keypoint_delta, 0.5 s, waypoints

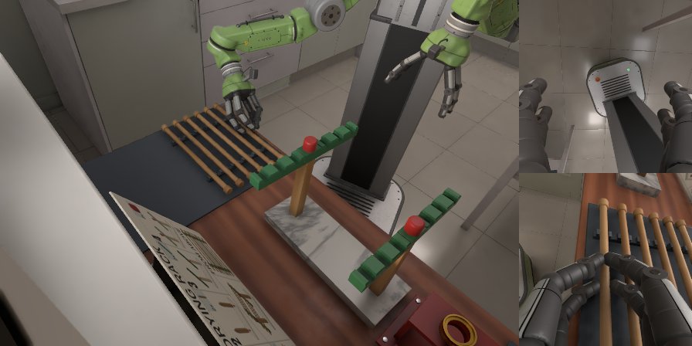R 6 614 771, 34 62 -70, -72 -31 -62, 0, tips 18 -7 147, 18 5 147, -18 11 147, -18 -14 146. L 402 438 704, -14 99 1, -67 -10 74, 126, tips 18 74 147, 18 -74 147, -18 -74 147, -18 74 147. Base. Camera 652, 4 72 69, 100 -5 0

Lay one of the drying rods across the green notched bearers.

R503449480522473491515471486t500504498i500494497m500494498r500506498 L500500500 B500500500
